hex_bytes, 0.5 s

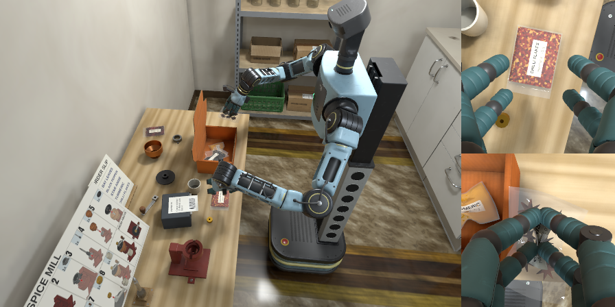R -9 916 1222, -48 88 2, 3 0 100, 0, tips 19 -3 132, 19 7 133, -19 7 132, -19 -8 132. L -30 947 766, -6 89 46, 99 0 13, 50, tips 19 34 131, 19 -33 131, -19 -33 131, -19 33 131. Base. Camera 1862, 0 70 71, 100 0 0

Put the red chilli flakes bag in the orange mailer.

9F238C95991685A62BFFF8008008008008008008008008008008008007FB7FD8008008008008A4800800800800800800800800800800800800800800800
